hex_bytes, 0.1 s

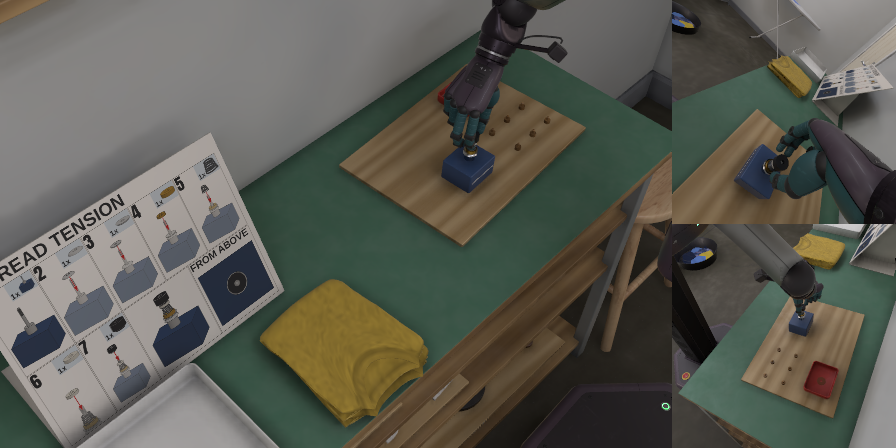R 238 1074 1120, 0 100 0, -60 0 -80, 30, tips 15 24 125, 24 69 126, 6 70 125, -10 40 66, -22 39 60. Base. Camera 1186, 0 76 65, 100 0 0

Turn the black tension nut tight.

800800800800800800CC2800800800800800800800800800800800800800800800800800800
